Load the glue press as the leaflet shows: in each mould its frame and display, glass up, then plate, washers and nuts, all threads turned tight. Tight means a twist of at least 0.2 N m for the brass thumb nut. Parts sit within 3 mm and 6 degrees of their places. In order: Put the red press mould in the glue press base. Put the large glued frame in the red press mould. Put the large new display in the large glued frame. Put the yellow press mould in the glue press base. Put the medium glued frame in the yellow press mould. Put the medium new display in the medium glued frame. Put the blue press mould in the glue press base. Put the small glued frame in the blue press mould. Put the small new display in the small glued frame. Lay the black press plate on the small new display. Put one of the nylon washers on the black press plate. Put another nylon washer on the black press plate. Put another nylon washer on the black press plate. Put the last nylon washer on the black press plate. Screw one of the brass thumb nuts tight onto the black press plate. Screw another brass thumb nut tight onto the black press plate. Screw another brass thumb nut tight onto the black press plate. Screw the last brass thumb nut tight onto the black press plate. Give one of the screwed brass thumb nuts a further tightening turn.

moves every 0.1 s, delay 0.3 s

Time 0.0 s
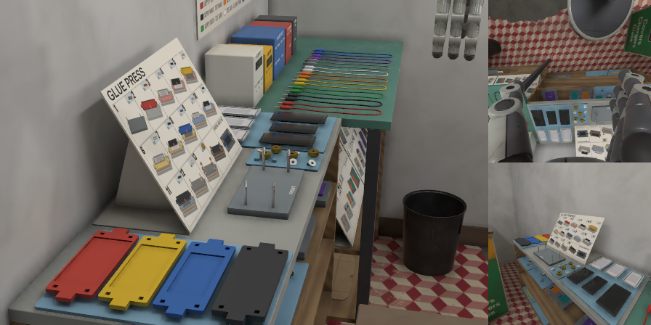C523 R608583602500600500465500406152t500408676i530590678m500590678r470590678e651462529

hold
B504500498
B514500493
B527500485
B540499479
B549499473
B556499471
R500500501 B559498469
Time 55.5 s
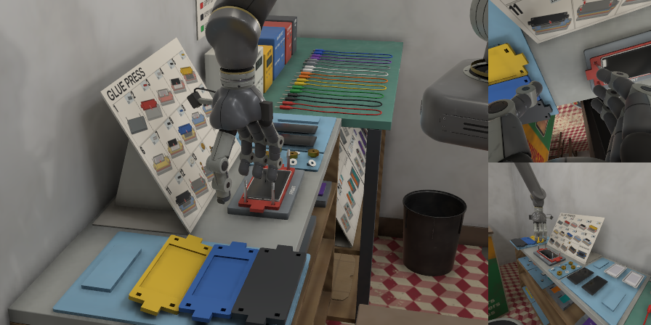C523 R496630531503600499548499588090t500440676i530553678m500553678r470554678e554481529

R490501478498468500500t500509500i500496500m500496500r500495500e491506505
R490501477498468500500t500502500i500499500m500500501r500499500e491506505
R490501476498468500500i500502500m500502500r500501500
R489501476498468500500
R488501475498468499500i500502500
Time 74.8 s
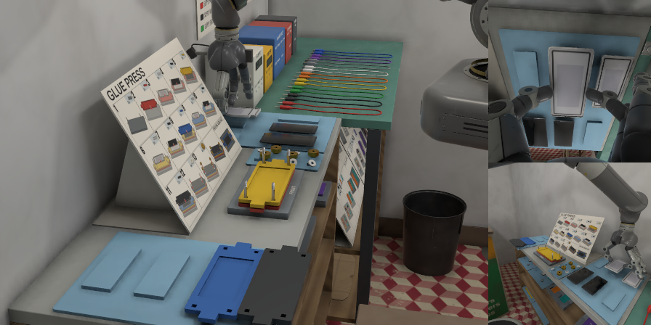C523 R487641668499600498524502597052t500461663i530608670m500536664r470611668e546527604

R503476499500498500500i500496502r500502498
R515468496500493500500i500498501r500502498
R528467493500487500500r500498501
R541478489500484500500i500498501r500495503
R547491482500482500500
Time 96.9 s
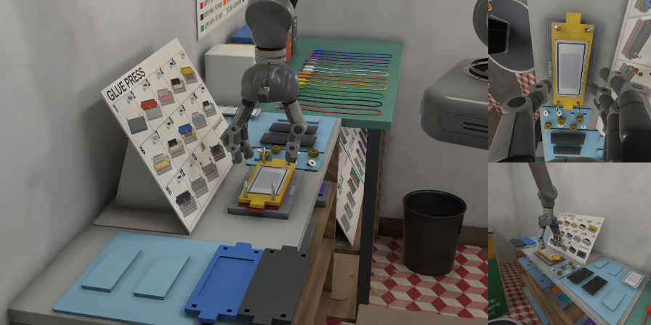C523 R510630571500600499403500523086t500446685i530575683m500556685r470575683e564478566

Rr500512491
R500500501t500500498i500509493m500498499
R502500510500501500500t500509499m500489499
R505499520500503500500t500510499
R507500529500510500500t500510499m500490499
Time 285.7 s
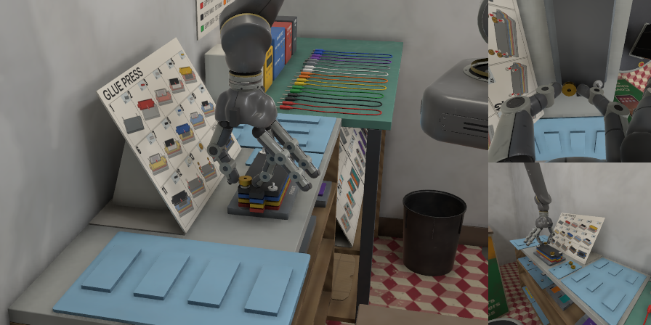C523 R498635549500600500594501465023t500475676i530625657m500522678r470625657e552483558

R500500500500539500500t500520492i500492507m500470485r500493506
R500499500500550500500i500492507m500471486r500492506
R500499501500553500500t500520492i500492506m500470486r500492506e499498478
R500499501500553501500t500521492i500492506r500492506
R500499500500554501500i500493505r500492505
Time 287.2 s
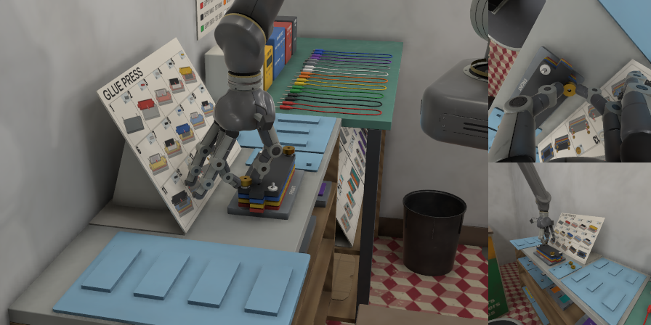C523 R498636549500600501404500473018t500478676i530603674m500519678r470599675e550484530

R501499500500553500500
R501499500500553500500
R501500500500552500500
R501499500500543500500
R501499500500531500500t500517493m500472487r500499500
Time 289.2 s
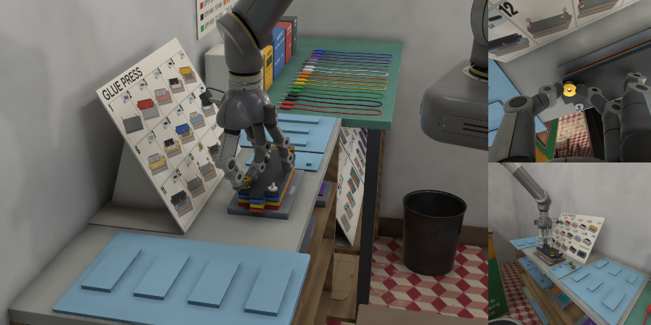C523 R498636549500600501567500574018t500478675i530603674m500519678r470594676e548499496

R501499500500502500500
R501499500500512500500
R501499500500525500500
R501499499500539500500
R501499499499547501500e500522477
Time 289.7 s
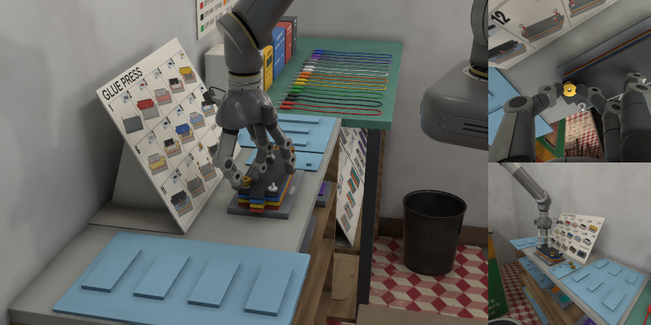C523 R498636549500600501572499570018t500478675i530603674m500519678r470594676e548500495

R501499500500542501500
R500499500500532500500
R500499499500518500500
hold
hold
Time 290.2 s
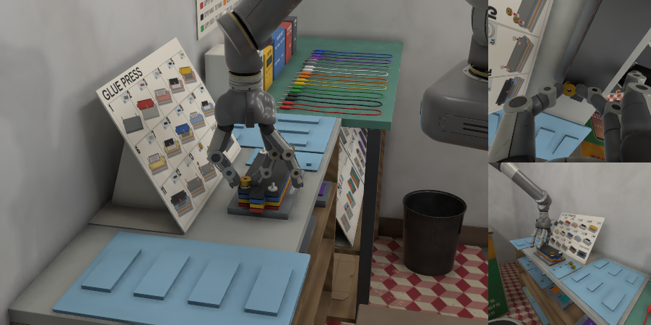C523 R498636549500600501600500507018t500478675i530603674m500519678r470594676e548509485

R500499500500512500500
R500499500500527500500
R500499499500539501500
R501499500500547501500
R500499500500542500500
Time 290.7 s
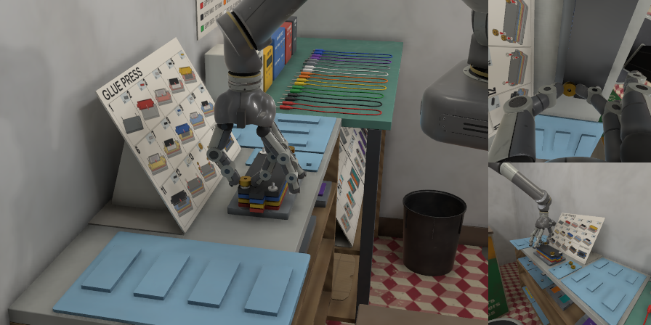C523 R498636549500600501599500483018t500478675i530603674m500519678r470594676e548512483

R500499500500531500500
R500499500500517501500t500518493m500471487
hold
R500499500500501500500
hold
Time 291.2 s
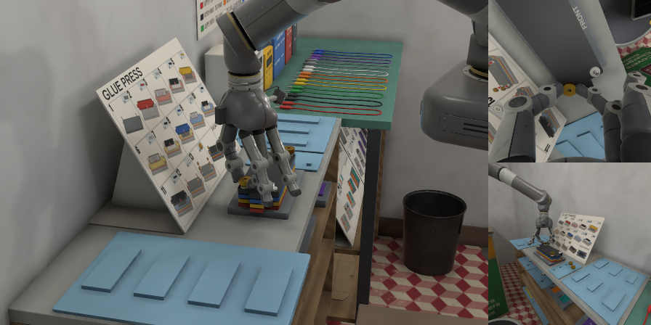C523 R498636549500600501561500421018t500478675i530603674m500519678r470594676e548523476

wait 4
R501498500
hold
hold
R500498500t500514495i500504497m500479491
R500497500500498500500t500505499i500502499m500492498
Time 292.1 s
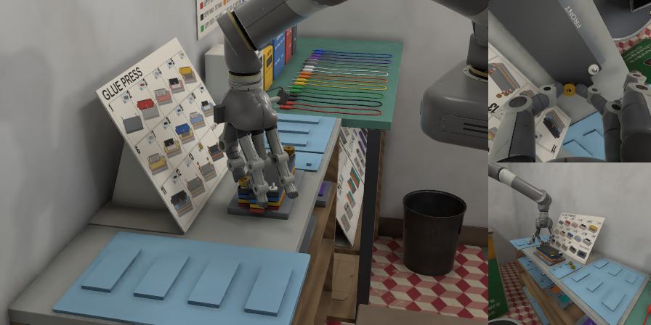C523 R498636549500600501558500418018t500478676i530603674m500519678r470594676e548523475

R500497500500487500500t500499500i500501500m500501500
R500497500500474500500t500498500m500502500
R501494500500460500500t500497499m500503499
R501491500500450500500t500496499i500499500m500503499
R500487500500447500500i500504498m500504500r500506498
R500484500500446500500t500499500i500512492m500503500r500516492
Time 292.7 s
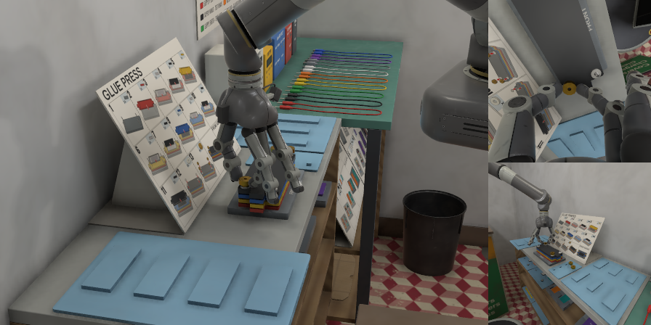C523 R498635549500600501579500438023t500475676i530602674m500522679r470594676e548520477

R501483500500446499500i500515490r500520489
R501484500500446499500i500511492r500518488e509470523
R500487501500447500500i500509492r500514489
R500490500500447500500r500510492
R500494500500446500500
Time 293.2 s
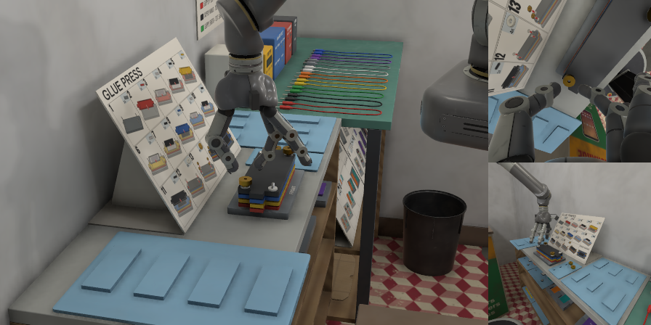C523 R498627549500600501593500538029t500473675i530614666m500525678r470611667e552500489

R500498500500446500500i500504496
R500504500500447499500r500501499
R500508500500447499500
R500512500500446500500
R500515501500446500500e492498522
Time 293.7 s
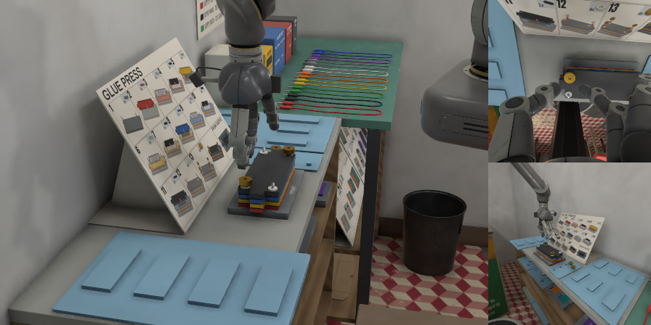C523 R498624549500600500513500599029t500473675i530615665m500525678r470624658e556487505

R500516501500447500500i500506495
R500515500500447500500
R500512500500447500500
R501510500500448500500i500504497
R501506500500457500500i500505496
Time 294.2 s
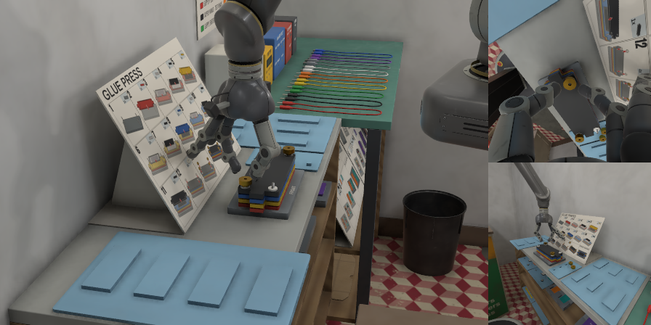C523 R498632549500600501420500560029t500473675i530616665m500525678r470624657e552484519

R498503500500468500500i500505496r500501499
R497503500500482498500i500505496r500504497
Ri500504496r500505496
R498501499r500506495
Rr500504496
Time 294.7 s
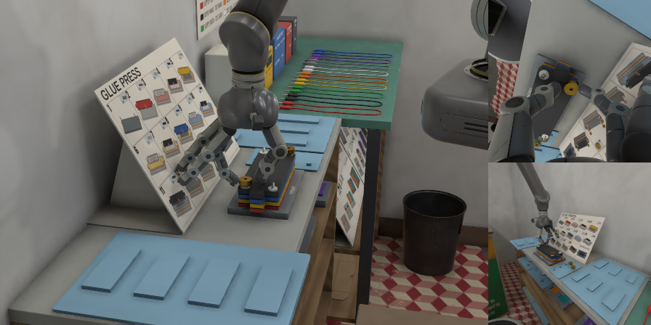C523 R499635549498600501401498484029t500473675i530621660m500526678r470620660e551483531

Rt500503500m500496500r500505495
R497502500499501499500t500504500m500495500r500505496
R497503500499503499500
R497502500500503498500t500504500m500501500r500505495
R497502501500506497500t500504501m500501500
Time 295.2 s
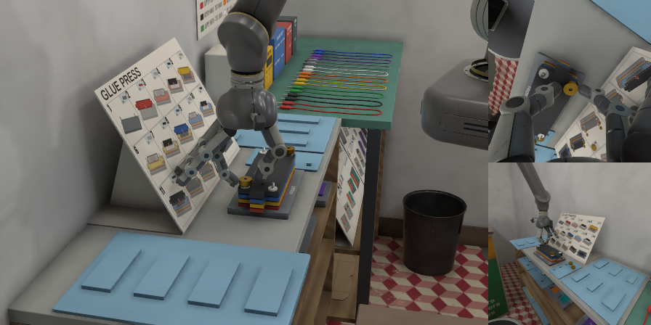C523 R499635549499600501402499482027t500474675i530624657m500524678r470620662e551483531

R497502502500516497500t500499500m500499499
R497502504500529497500t500506498i500497503m500486496r500501499e494507484
R497503503499544498500t500513494i500493506m500475490r500496504e493509478
R497503503498553498500t500519492i500493506m500468486r500493505
R499502502499547498500t500520492i500492506m500472487r500492506
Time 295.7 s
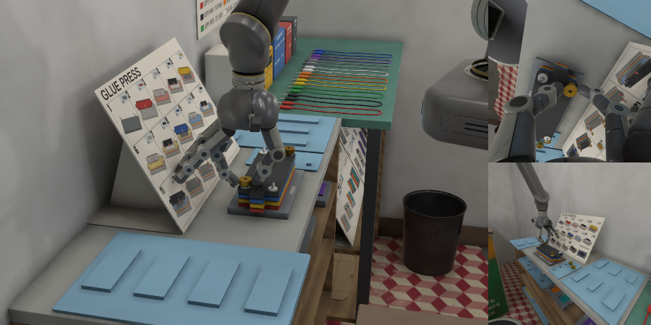C523 R499635548497600501400497497023t500477676i530624657m500523678r470620661e551483530

R499502502499536497500i500492505m500470486r500492506
R499502502499521497500i500492505r500492505
Ri500492505r500492505
R500501502i500492505r500492505
Ri500492505r500492505
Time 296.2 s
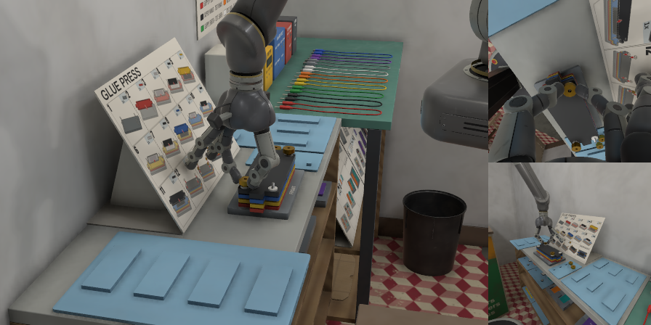C523 R498636549499600501425499566017t500479675i530610668m500519677r470612667e550486520

R500501502500503500500
R500501502500512500500
R500501502500520500500
R500502502500523500500
R501501502500523500500
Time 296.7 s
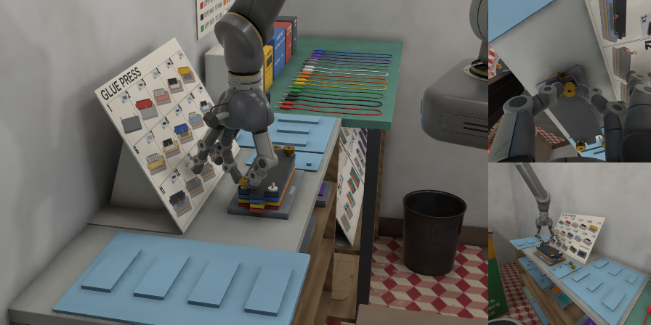C523 R498636549499600500429499570017t500479675i530599675m500519677r470600675e549487519

R501501501500515499500
hold
hold
R501501501500514500500e499505490
R501502501500529500500
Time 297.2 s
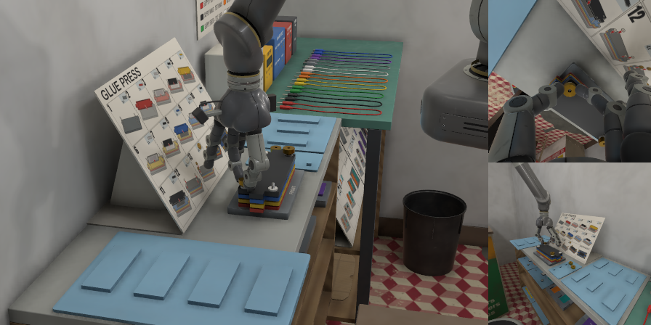C523 R498636549500600500454500589017t500479675i530598675m500519677r470599675e549488515

R501502501500541500500
R501501501500549500500
R501501501500544500500
R501501500500533500500
R501501500500519500500
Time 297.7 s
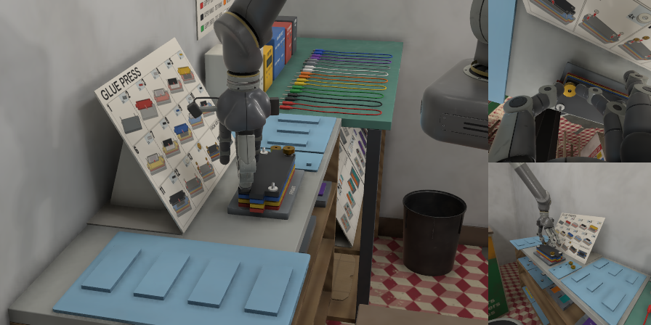C523 R498636549500600500500500600017t500479675i530598675m500519677r470599675e548491509

R501501500500508500500
hold
hold
R501501500500511500500
R501501499500521500500e500509486
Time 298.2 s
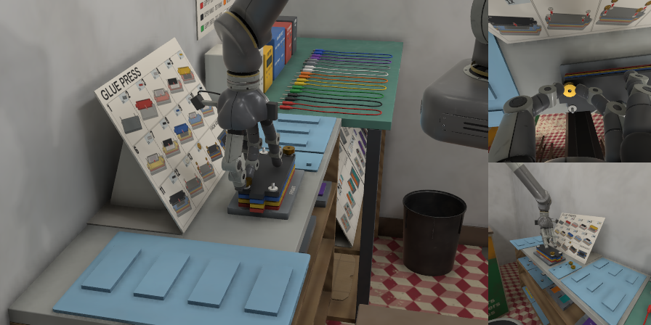C523 R498636549500600501539499592017t500479675i530598675m500519677r470599675e548495503

R501501499500524500500
R501501499500522500500
R501501499500514500500
hold
hold
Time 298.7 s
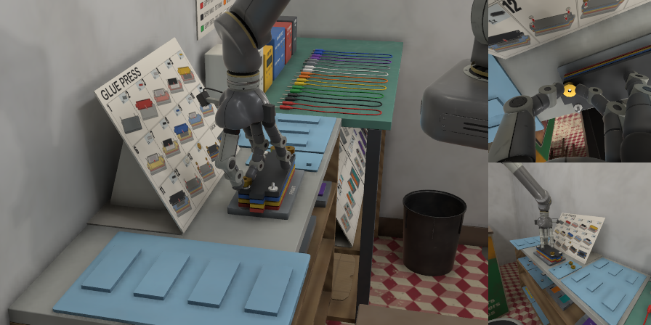C523 R498636549500600501562499578017t500479675i530598675m500519677r470599675e548498499

R501501499500515501500
R501501499500529501500
R501502499499541500500
R501502499499549500500
R500501498500544500500
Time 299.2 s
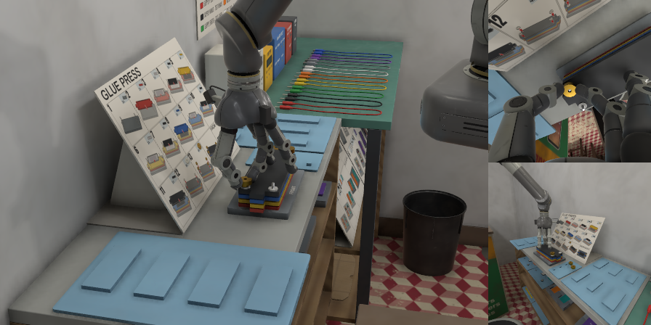C523 R498636550500600501578500563017t500479675i530598675m500519677r470599675e548499496

R500501498500534501500e501519481
R500501498500519501500
R500501498500507500500
hold
hold
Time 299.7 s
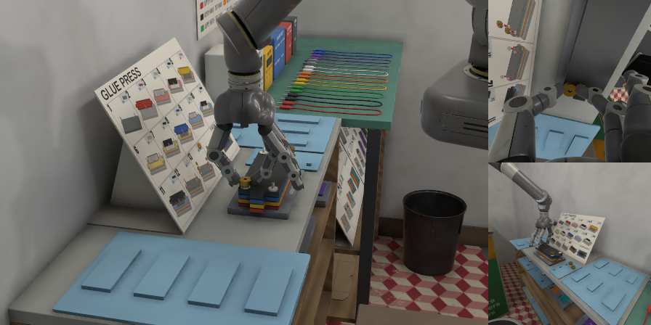C523 R498636550500600501600500497018t500478675i530598675m500520677r470599675e548509486

R500501498499515501500
R500501498499529501500
R499501497500541500500
R497501495500549500500m500472488r500500499
R496500494499544501500
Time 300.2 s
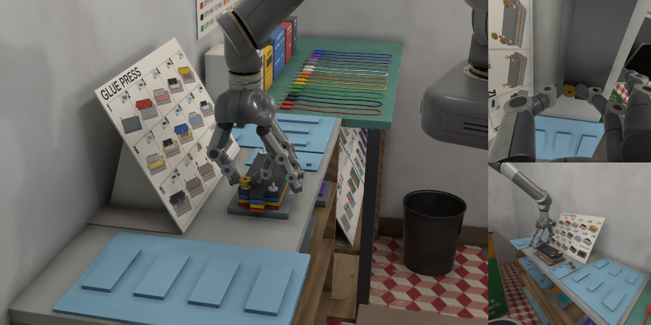C523 R498636550500600501598500481017t500478675i530598675m500519677r470599675e548511484

R494500493499534502500m500472487r500499500
R492500492500519502500t500516493r500496501
R491500492t500515493m500474488
R491500493499502501500m500475489
hold
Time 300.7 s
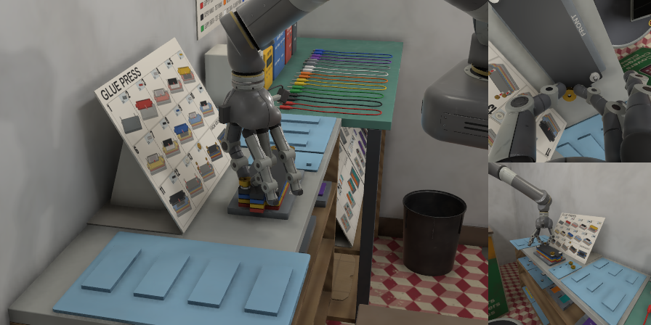C523 R500636551501600501562500421012t500482675i530598675m500517676r470598675e548521477

Rt500511495m500481492
Rt500504499m500493498
R491499494499499502500t500499500m500501500
R492499494499489502500t500498500m500502500
R494500494499477501500t500497500m500501500
R496500496500463500500t500498499m500501499
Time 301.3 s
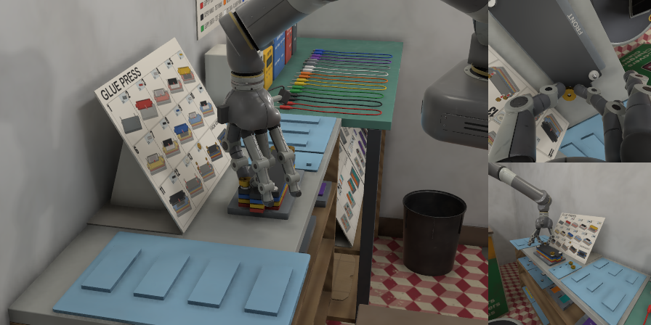C523 R500636551501600501560500420014t500480675i530598675m500517676r470594676e548522477

R498499498500453500500t500499499i500502499r500502499
R499499499500450500500
R499499501500449500500e500477519
R499499500499449500500
R500499500499451500500
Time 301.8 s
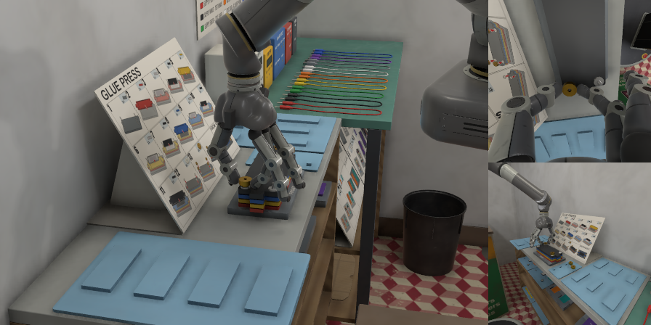C523 R498636549501600501593500464023t500475675i530598675m500522677r470594676e548514482

R500499501500459500500
R500499500500470500500
R500499499500484500500
R500500500m500498499
hold
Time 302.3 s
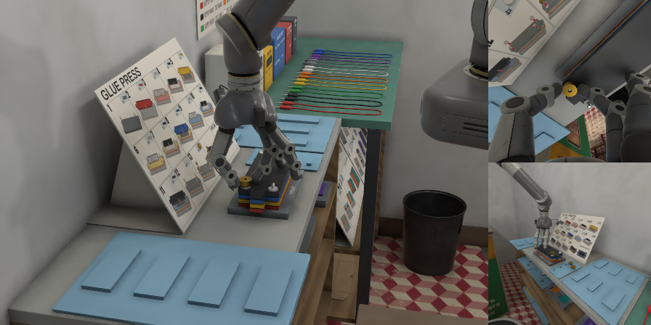C523 R498636549500600501585499553024t500475675i530600675m500523677r470596675e548502494

hold
Rm500498500
hold
hold
Rm500497500
R500501500
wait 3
R500499500500501500500t500502501i500525482m500502501r500529482
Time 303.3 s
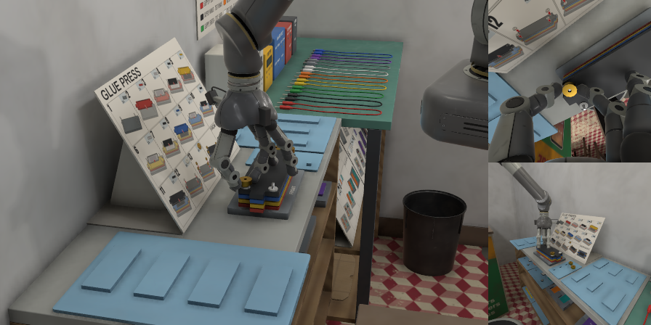C523 R498636549500600501576499565024t500475675i530600675m500522677r470596675e548500496

R501498500500502500500
R501499500500503500500t500503501m500502501
R500500501500504500500t500502499i500506495m500495498r500506495
R500500501500509500500t500510496i500496503m500482494r500498501e500506493
R500500501500515501500t500517493i500493506m500472488r500494505
R500500500500523501500t500519492i500492506m500471487r500493506
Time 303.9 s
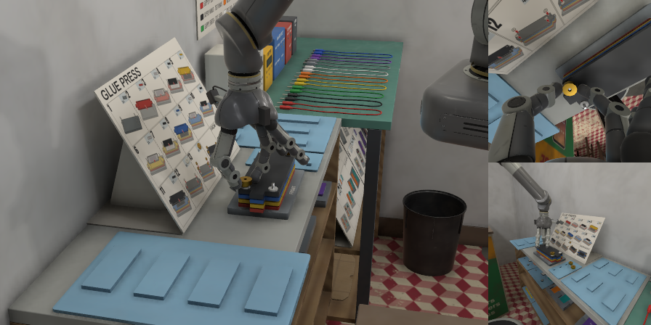C523 R498636549500600501579499562024t500476676i530623658m500524678r470623658e548500495

R500499500500528500500t500519492i500492506m500471487r500492506
R500499501500525500500t500519492i500492506m500472488r500492506
R500500501500519500500i500492505r500492506
R500499500500510500500i500492505r500492505
R500499500500503500500i500492505
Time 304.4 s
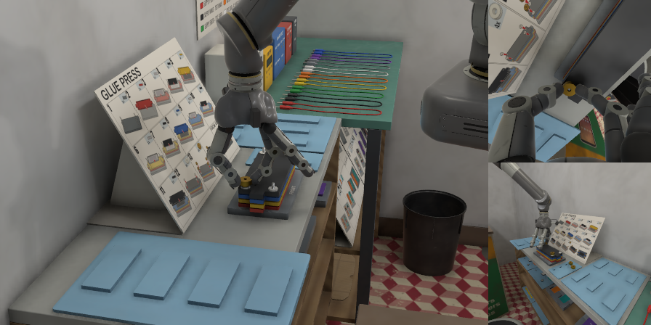C523 R498636549500600501596500527018t500478675i530614665m500519676r470615665e548505490

Ri500492505r500497502
Ri500492504r500495503
R500500500500502500500
R500500500500509500500i500495502r500497501
R500499500500517501500i500496502r500498501
